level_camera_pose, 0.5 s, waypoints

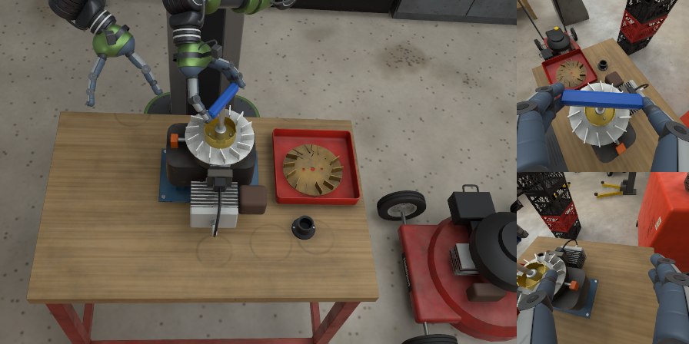R -199 988 804, 24 57 -78, -96 0 -29, 126, tips 0 -75 145, 12 74 146, -12 74 146. L 20 986 806, 58 73 -36, -53 0 -85, 106, tips 0 62 145, 12 -62 147, -12 -61 146. Base. Camera 1319, 9 84 53, 99 -10 0
R450747451524557422404500471126t500500500i500500500m500500500 L505747452558573464447500415106t500500500i500500500m500500500 B500500500

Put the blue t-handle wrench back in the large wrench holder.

Rm500501499 L505743452558573464447500415089t500466500i500527502m500529501
